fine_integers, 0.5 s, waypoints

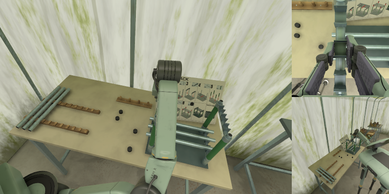R 763 -48 324, 37 21 -91, 50 -86 0, 21. Base. Camera 348 -272 781, 57 43 -70, 67 -74 9
76274,-4775,32409,-28585,-7745,-6389,2057,0,0,0

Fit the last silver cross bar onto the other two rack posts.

76196,-4859,30448,-28582,-7737,-6395,0,10,8,1
